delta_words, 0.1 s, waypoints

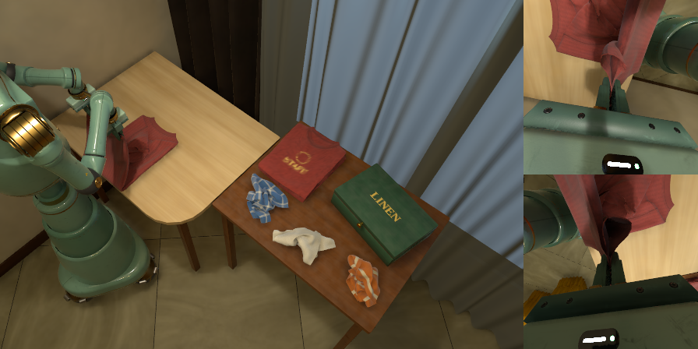R -548 1349 1035, 3 100 5, 66 -6 75, 5. L -686 1350 1155, 4 100 5, -65 6 -75, 6. Base. Camera 1615, 1 84 54, 100 -2 0

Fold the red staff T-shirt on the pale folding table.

R right 17 down 20 away 18 tipaway 0 close 1 L right 16 down 19 away 19 tipaway 0 close 2 B500500500
